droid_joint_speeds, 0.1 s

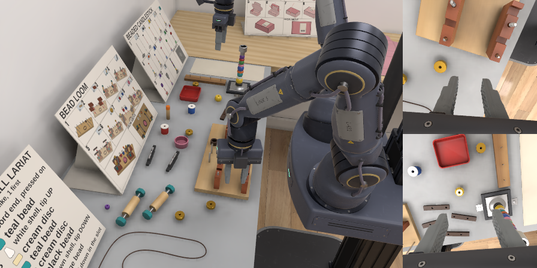R joints 6 20 -15 84 -15 71 -9, 461 -400 231, 1 0 -100, -11 -99 0, 60. L joints 8 20 21 129 -40 44 -33, 332 171 109, 0 -1 -100, -98 -21 0, 31. Torso joints 512. Base. Camera 324 891 813, 11 -78 -62, -98 -18 4

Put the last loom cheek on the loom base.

[0.00, 0.00, 0.00, 0.00, 0.00, 0.00, 0.00, 0.45, 0.63, -0.06, -0.32, -0.40, 0.24, 0.01, -0.46, 0.72, 0.000, 0.000, 0.000, 0.00]
